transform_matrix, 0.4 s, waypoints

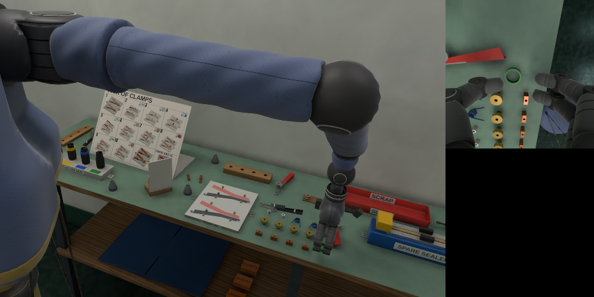R 79 -943 39, 0 0 -100, -86 52 0, 47, tips 0 -38 163, 15 32 161, -15 32 161. Base. Camera -735 -443 863, 85 -16 -49, -16 -99 6
matrix: -0.516 -0.857 0.002 0.079 -0.857 0.516 -0.001 -0.943 0.000 -0.002 -1.000 0.039; gripper: 0.047; thumb: 0.000 -0.038 0.163; index: 0.015 0.032 0.161; middle: -0.015 0.032 0.161
base: 0.000 0.000 0.000

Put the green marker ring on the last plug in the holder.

matrix: -0.516 -0.857 0.003 0.091 -0.857 0.516 -0.002 -0.950 0.000 -0.004 -1.000 0.038; gripper: 0.041; thumb: 0.000 -0.034 0.160; index: 0.015 0.029 0.160; middle: -0.015 0.029 0.160
